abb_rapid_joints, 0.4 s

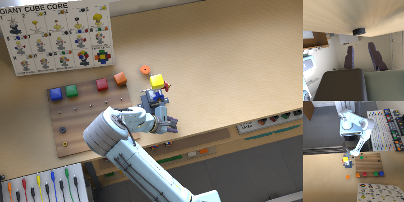R joints -38 68 -32 112 -38 48 -47, 454 -51 43, -23 -80 -56, 96 -28 0, 33. Torso joints 553. Base. Camera 82 234 1336, 36 -16 -92, -28 -96 6
MoveAbsJ [-37.6,67.6,-31.9,111.9,-37.7,47.7,-46.7], vmax, fine, tool0;
g_MoveTo 32.8;
Set_torso [553.2];
Set_base [0.0,0.0,0.0];

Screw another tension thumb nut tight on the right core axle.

MoveAbsJ [-36.9,69.5,-31.2,110.2,-37.4,47.5,-46.2], vmax, fine, tool0;
Set_base [0.0,0.1,0.0];
